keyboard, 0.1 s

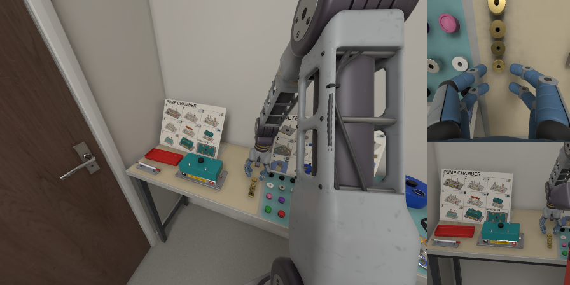R 204 506 505, 0 100 1, -93 0 37, 36, tips 18 -26 146, 18 26 146, -18 26 146, -18 -25 146. Base. Head -18 33. Camera 541, 0 54 84, 100 0 0

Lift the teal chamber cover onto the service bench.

> a2 r19 w1 z18 thumb 0 -4 -1 index 0 3 -1 middle 0 3 0 ring 0 -3 0
